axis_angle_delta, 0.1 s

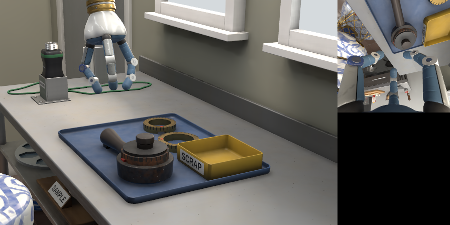R 430 68 192, -4 -35 -94, 61 -75 26, 50, tips 0 -33 146, 28 16 146, -28 16 146. Camera -73 -945 481, 51 81 -30, 85 -53 1

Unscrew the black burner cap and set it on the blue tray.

position: 0.7 -1.6 0.0; rotation: 0.16 -0.27 -0.95 28.4; gripper: 5.0; thumb: 0.0 0.0 0.0; index: 0.0 0.0 0.1; middle: 0.0 0.1 0.0
